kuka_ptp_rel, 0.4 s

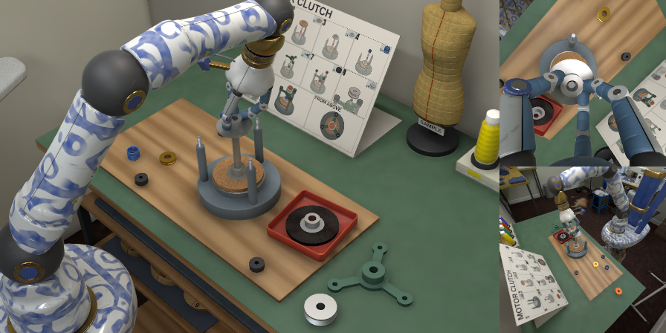R joints 32 29 34 76 3 85 -17, 531 -4 1000, -11 32 -94, 96 28 -2, 18, tips 0 -36 146, 6 4 146, -7 5 144. Torso joints 427. Base. Camera -227 -881 1872, 50 56 -66, 71 -70 -5

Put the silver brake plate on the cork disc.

PTP_REL {A1 0.13, A2 0.17, A3 -0.14, A4 1.32, A5 -0.05, A6 -1.42, A7 -0.35}
GRIP(3.6)
